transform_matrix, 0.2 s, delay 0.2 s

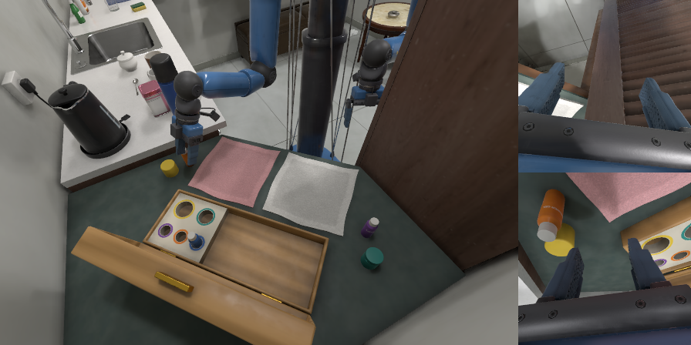R 418 -491 116, 30 -27 -91, 68 73 1, 57. L 255 100 77, 25 0 -97, 0 100 0, 94. Base. Camera 906 -193 673, -59 -9 -80, -3 100 -9
right matrix: -0.662 0.685 0.304 0.418 0.628 0.729 -0.273 -0.491 -0.409 0.010 -0.913 0.116; gripper: 0.057
left matrix: -0.967 -0.003 0.255 0.255 -0.002 1.000 0.001 0.100 -0.255 0.000 -0.967 0.077; gripper: 0.094
base: 0.000 0.000 0.000

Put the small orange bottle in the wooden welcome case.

right matrix: -0.595 0.766 0.241 0.346 0.712 0.642 -0.283 -0.510 -0.372 0.003 -0.928 0.110; gripper: 0.060
